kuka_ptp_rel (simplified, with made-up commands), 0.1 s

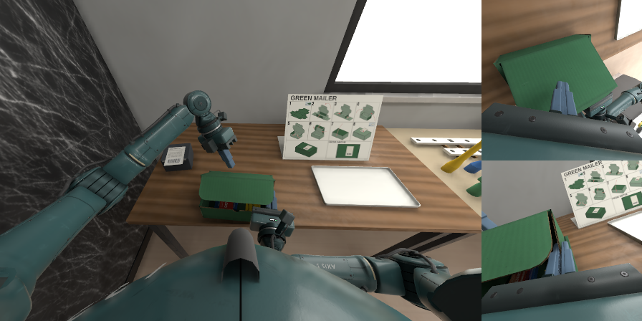R joints 25 30 -86 121 -55 -96 92, 396 -97 122, 98 -14 -14, -15 -99 -6, 2. L joints 59 18 -49 83 79 -101 23, 476 34 182, -19 -39 -90, -47 -77 43, 0. Torso joints 414. Base. Head 0 45. Camera 110 0 564, 71 0 -71, 0 -100 0

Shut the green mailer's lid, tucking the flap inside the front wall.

R: GRIP(4.1)
L: PTP_REL {A1 -0.30, A2 -1.45, A3 -0.49, A4 -1.78, A5 0.09, A6 0.39, A7 -1.50}
L: GRIP(2.7)
